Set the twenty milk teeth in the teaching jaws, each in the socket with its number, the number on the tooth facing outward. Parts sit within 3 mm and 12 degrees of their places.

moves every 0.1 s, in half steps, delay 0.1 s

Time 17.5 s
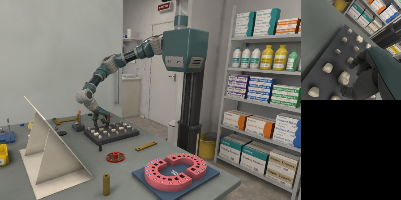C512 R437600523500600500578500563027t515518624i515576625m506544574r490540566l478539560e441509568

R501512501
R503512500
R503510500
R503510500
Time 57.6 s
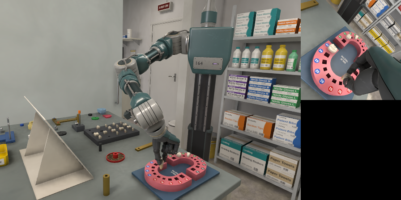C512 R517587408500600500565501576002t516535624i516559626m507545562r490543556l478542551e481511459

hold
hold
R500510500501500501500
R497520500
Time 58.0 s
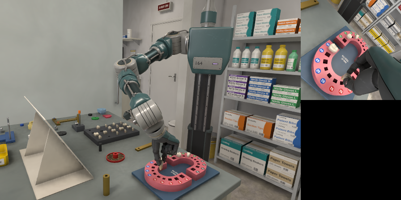C512 R517588408500600500565500576002t516535624i516559626m507545562r490543556l478542551e481512459

R496530501t500509497i502490496
R497532500
R500532500
R501528501500502500500
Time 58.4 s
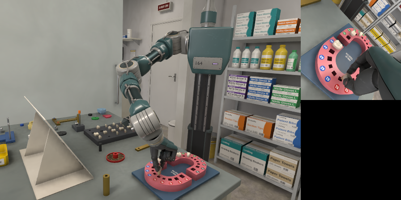C512 R516595408499600500565500576002t516534624i516559626m507545563r490543556l478542551e484515458

R503524503
R501518501
R503514500
R504508502
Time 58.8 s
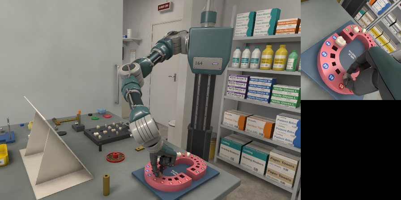C512 R516599408500600501565500576002t516534624i516559626m507545563r490543556l478542551e486517458

hold
R501500501
hold
Ri501491498
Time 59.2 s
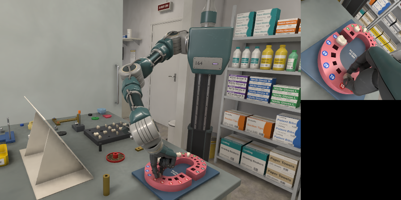C512 R516599408499600500565500576002t516535624i516559626m507545563r490543556l478542551e487517457

Rt501507498i501493498
Rt500502499i500498499
R504496502t500499500i500500499
Rt500498500i500501500
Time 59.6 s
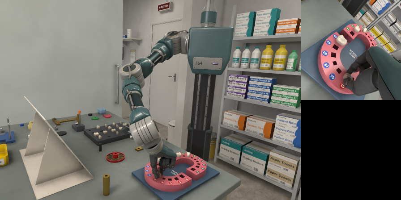C512 R516599408499600500565500576004t515533624i516560625m507545563r490543556l478542551e486517457

R501496501t500498500i500502500
R501496501t500498500i500502500
R501492501t500495500i500506500m500500502r500499501l500499501
R503480503t500490500i499511500r500498504l500500503
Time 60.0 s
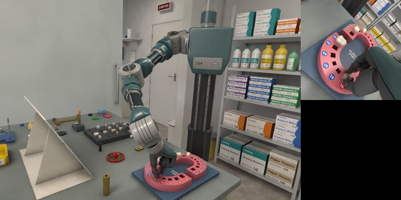C512 R516598408499600500565500576010t515530624i516564626m507545563r490542557l478541552e486517458

R500464506500498500500t500489500i499511500m500499505r500499503l500499504
R485444525500494500500m500498508r500499507l501497504e457470519
R467436547500492500500m500498508r500499505l501498505
R456452561500490500500m500500506r500499505
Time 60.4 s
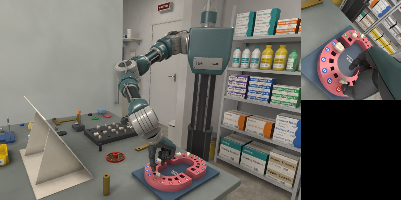C512 R511587414499600500562500579023t515520624i515574626m507543572r490540564l478539557e477511462

R458476564500490500500
R470494550500492500500r500500502l500500502
R483498532500494500500
R494500514m500500501
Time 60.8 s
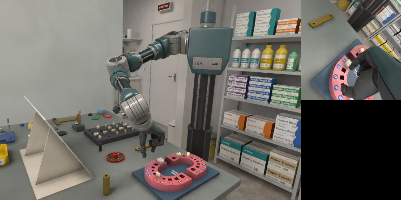C512 R505586423500600499558501582024t515520624i515574626m507544573r490540566l478539560e469509471

hold
hold
R504498502
B500500499
B496497492
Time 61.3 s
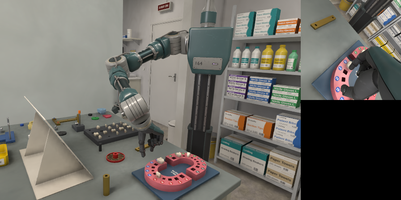C512 R505586423500600500558500582024t515520624i515574626m507544574r490540566l478539560e469509472

B489492479
B480486464
B472481450
B466476439
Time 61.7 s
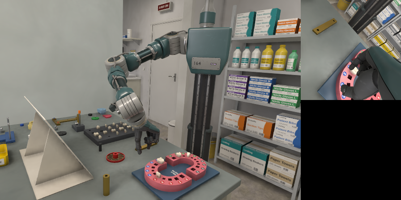C512 R498586434500600500563500578024t515520624i515574626m507544574r490540566l478539560e464509491

B461474430
B458473425
B457473424
B459473426
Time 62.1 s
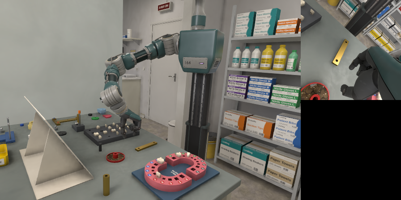C512 R480586473500600500578500563024t515520624i515574626m507544574r490540566l478539560e458509535

B462475431
B467478439
B472482450
B480486463
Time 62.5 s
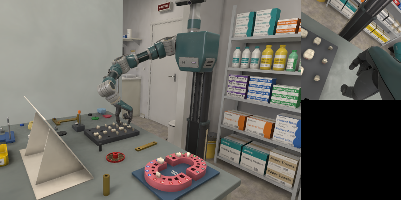C512 R471586511500600500588500547024t515520624i515574626m507544574r490540566l478539560e461509573

B488492477
hold
hold
hold
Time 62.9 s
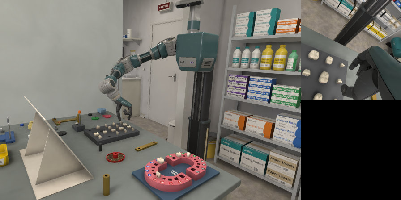C512 R470586522500600500591500542024t515520624i515574626m507544574r490540566l478539560e463509581

hold
hold
hold
hold
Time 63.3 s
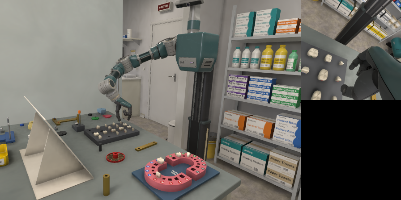C512 R470586522500600500591500542024t515520624i515574626m507544574r490540566l478539560e463509582

hold
hold
R501504518500496500500
R499510542500488500500
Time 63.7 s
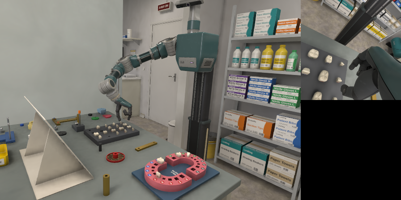C512 R470586522500600500591500542024t515520624i515574626m507544574r490540566l478539560e463509583

R493514580500478500500
R491516607500470500500
R494520610501472501500
R497524588501478501500
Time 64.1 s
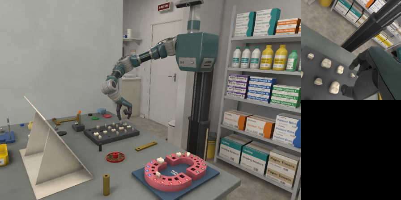C512 R468589543500600500581500558024t515520624i515574626m507544574r490540566l478539560e463508596

R500528550500488500500
R501528516e501502501
R503518500e499502493
hold
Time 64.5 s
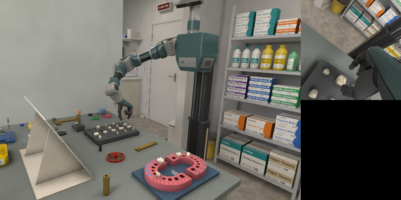C512 R468595549500600500578500563024t515520624i515574626m507544574r490540566l478539560e464508599

hold
hold
hold
hold
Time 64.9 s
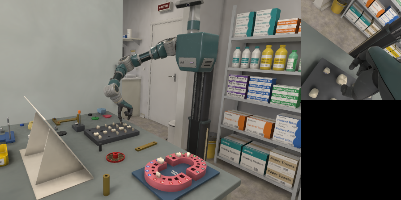C512 R468595549500600500578500563024t515520624i515574626m507544574r490540566l478539560e464508599

R502512496
R503526494501500501500
R506534495
R504530496
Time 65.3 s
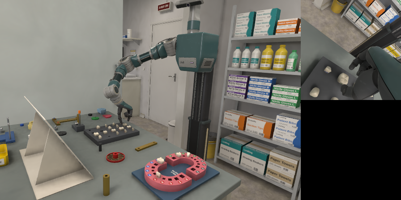C512 R468598548500600501578500562024t515520624i515574626m507544574r490540566l478539560e464510597

R501522499
R503514500
hold
hold
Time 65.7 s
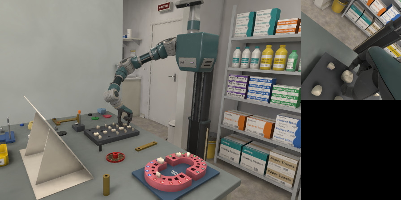C512 R468603548500600501578500563024t515520624i515574626m507544574r490540566l478539560e465512596

hold
Rt500505500i500494500
R503500500t500511500i501488500
Rt500511500i501488500
Rt500509500i500494500
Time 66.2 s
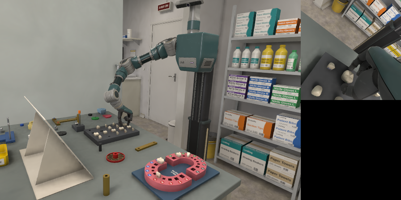C512 R468603548499600501578500563014t515526624i515567626m507544574r490540566l478539560e465512596

R503500497t500499500i500497499
Rt500503499i500493498m500500499r500500499l501500499
Rt501507498i502488497m500500497r500500497l501500497
Ri501489497
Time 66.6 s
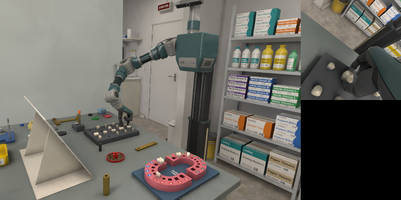C512 R468603548500600501578500563012t515528624i515565626m507544574r490540566l479539559e465512596

R501492499t500508498m500500497r500500497
R501478499i501489497m500500497r500500497l501500497
R503456500m500500497
R503434500m500500497r500500497
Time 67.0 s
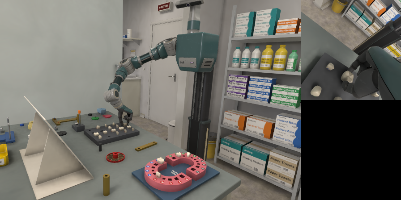C512 R468600548500600501578500563011t515528624i515564626m507544570r490540562l479539556e464510597

R518436478501512499500i501490498m500500497r500501497l500500498
R546458435501536499500e496498476
R571482397501554499500m500500497r500501497l500501498e501516455
R579494382500562500500e506526451
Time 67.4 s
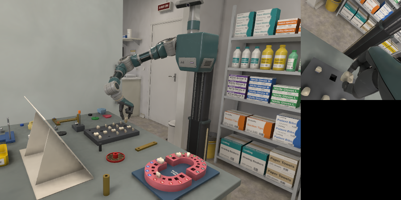C512 R475589536500600501590500544011t515527624i515563626m507544566r490541558l479539553e464509594

R581498382500562500500m500500497r500501498l500501498e511532454
R581496385500562500500e513530452
R581496385499560499500e514528451
R580494381497558500500t501509498m499501499r499501499l500501499
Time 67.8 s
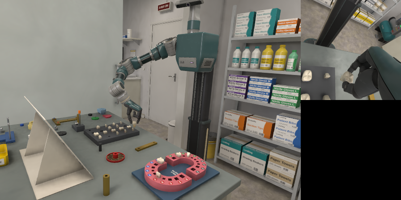C512 R489589515500600502600500507011t515527624i515563626m507544564r490542557l479540551e466515583

R580492381497556500500
R581492382497556500500
R581492382499554499500e522518433
R580490381500552500500
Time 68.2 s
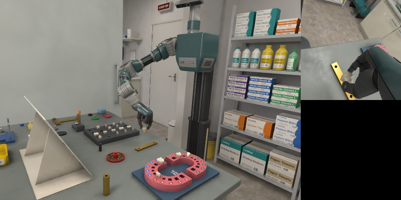C512 R505588490500600501595500468012t515527624i515563626m506545563r490542556l478541551e470520570

R579488379499550501500
R580488381499550501500
R579486382499548501500
R577486383499544501500
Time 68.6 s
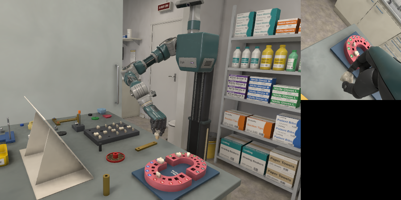C512 R521585465500600502577501437012t515527624i515563626m506545563r490542556l478541551e478522552

R571490395497534500500
R558498413497520500500e556498425
R539508442499510501500
R518520472
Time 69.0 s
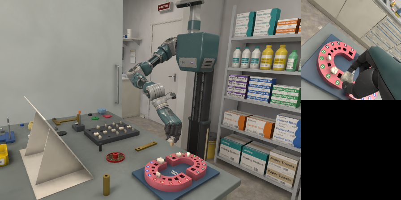C512 R535584444501600501563500422012t515527624i515563626m506545563r490542556l478541551e489522537

R504522496
hold
R500502503
hold
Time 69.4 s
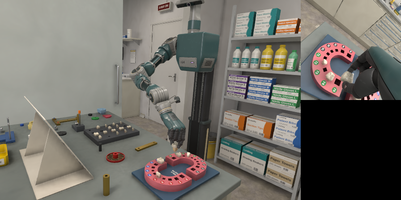C512 R535587443500600501562500422012t515527624i515563626m506545563r490542556l478541551e491523536

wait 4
R501500501
hold
hold
R500510500
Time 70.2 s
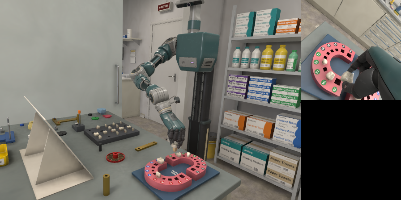C512 R535587443500600501562500422012t515527624i515563626m506545563r490542556l478541551e491523536

R500522497500500503500
R501530499
R501534499
R503534500
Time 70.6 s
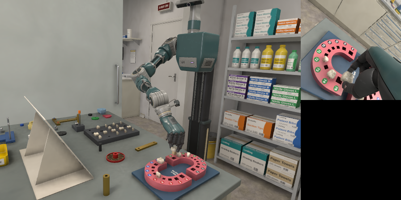C512 R534593443499600501562501422012t515527624i515563626m506545563r490542556l478541551e493526536

R501532501
R501526501
R501520501
R501514501
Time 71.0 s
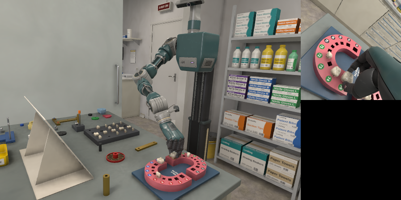C512 R534599443499600501562501422012t515527624i515563626m506545563r490542556l478541551e496528536

R501508501
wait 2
Rt500507498i501493498r500501500
R501498501t500502499i500498499r500501500
Rt500499500i500501500r500499500
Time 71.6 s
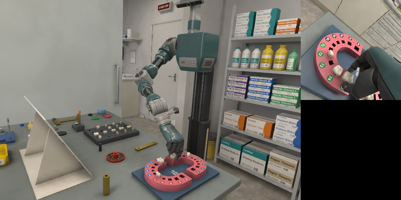C512 R534600443499600501562501422012t515527624i515563626m506545563r490543556l478541551e496528536

Rt500499500i500501500r500499500
R501496501t500498500i500502500
R503492500t500498500i499502500
R503478500t500495500i499507500m500500502r500500501l500499501
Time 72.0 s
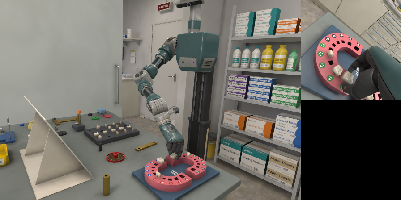C512 R534599443499600501562501422015t515525624i515566626m506545563r490542556l478541551e496528536

R500464506t500496500i500506499m500501504r500498503l500499503
R481448529t500499500m500499505r500499506l501498506e453478525
R460446557500496500500i500501499m500498508r500499504e432476550
R435464586499480501500r500500503l501500503e426480573
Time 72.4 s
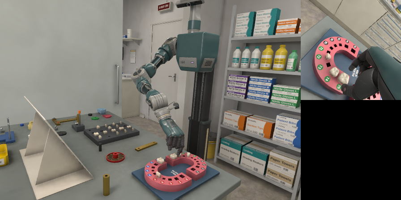C512 R530590448499600500563501422021t515522624i515572625m506544568r490540561l479539556e487524541

R422488607500464500500i500499500m500501503r500500502l500500502e432488586
R414502613500454500500m500500502r500500502l500500502e442490590
R416506615500450500500m500500502r500500502l500499502e454490585
R414510613500448500500m500500502r500500502l500500502e462488577
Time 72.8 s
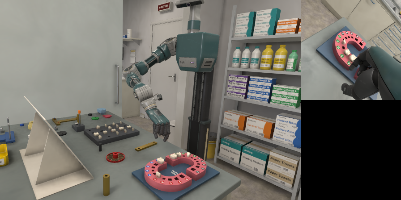C512 R513589471498600499583501444020t515523624i515571625m506543573r490540563l478539558e474522560

R414510613501448499500m500500502r500500502e470486570
R413510612503446500500m500500501r500500502l501500501e474482560
R413510612501444501500e477480554
R412508611501442501500e480480546
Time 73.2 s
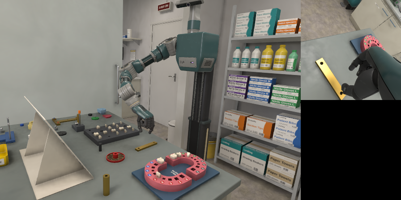C512 R497590492499600499596501474019t515523624i515571625m506543574r490540565l479539559e468518574

R412508611501442499500e482478542
R412506611501442499500e483476538
R412504611501442501500e485474536
R410502609501442501500e488474534
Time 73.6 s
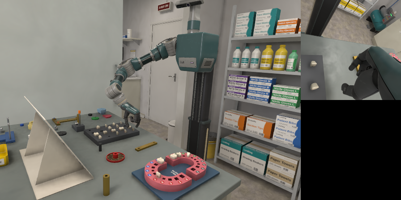C512 R476591518500600499598501519019t515523624i515571625m506543574r490540566l479539560e465513584

R410502609503442500500e489474532
R409500608503444500500e490474534
R412500605501448501500e490474534
R425502590501462501500
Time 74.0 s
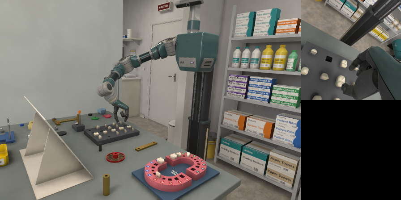C512 R457591540500600499583500555019t515523624i515571625m506543574r490540566l479539560e463507592

R443506568501480501500
R469516537
R490522512
R503518500
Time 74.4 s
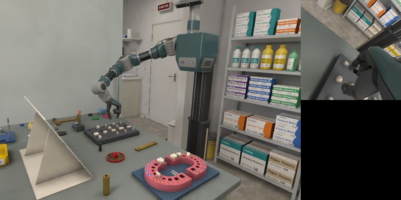C512 R449593550501600499578500562019t515523624i515571625m506543574r490540566l479539560e463507594

hold
hold
R501498501
R503500500
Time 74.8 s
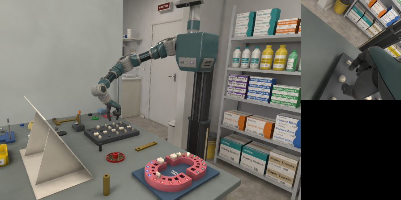C512 R449595550500600499578500562019t515523624i515571625m506543574r490540566l479539560e463507594

R503512497501498499500
R506524497
R504532499503498500500
R504530499
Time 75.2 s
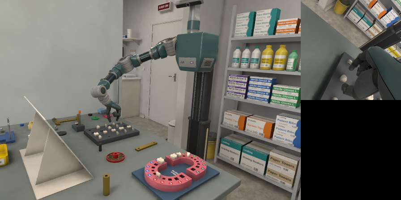C512 R449598549501600500578499563019t515523624i515571625m506543574r490540566l479539560e464510591

R503522500
R503512500
hold
hold
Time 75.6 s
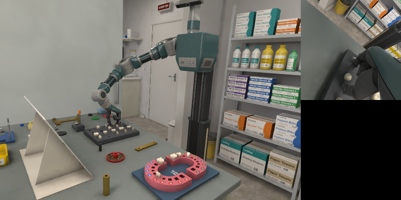C512 R449603549501600501577499563019t515523624i515571625m506543574r490540566l479539560e464512590

R503500500
hold
Rt500503500i500498500
R504500499t500505500i500496500
R506502497
Rt500505500i500496500
Rt500505500i500496500
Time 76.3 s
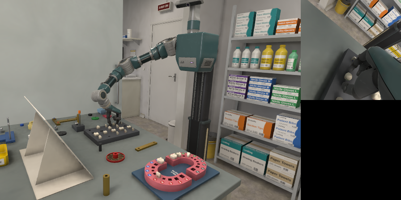C512 R450603549500600501577499563014t515526624i515568625m506543574r490540566l479539560e464512590

Ri500496500
Rt500505500i500496500
Rt499505500i500496500
Rt499506500i500495500
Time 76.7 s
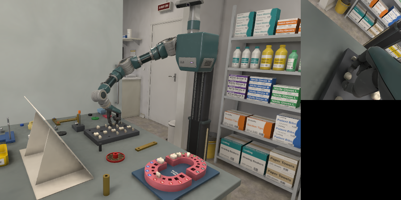C512 R450603549500600501577499563009t515530625i515563625m506543574r490540566l479539560e464512590

Rt500506499i501495500
Rt500507499i500500499
Ri501496499
R504500502t501508498i501492498m500500497r500500497l500500498
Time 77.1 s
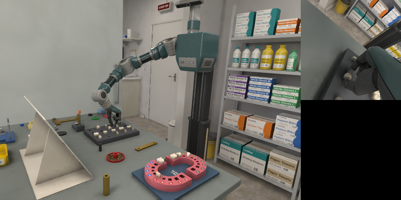C512 R450603549500600501577499563004t515534625i516562625m506543574r490540566l479539560e464512590

R504488502t501508497i501491497l501500497
R504468502t501509497i501490497m500500497r500500497
R503440500m500500497r500500497l501501497e487468518
R510424493500506500500m500500497r500500497
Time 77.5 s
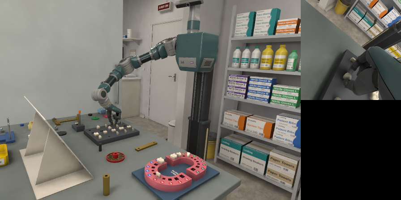C512 R450599549501600501577499563002t515534624i516560625m506544571r490540563l479539557e463509592

R539432463500530500500m500500497l500500498
R574452430500556500500m500500497r500500497l500500498
R596468407501570499500e503510494
R604476400500572497500i501492498m500500497r500501497l500501498e504514493
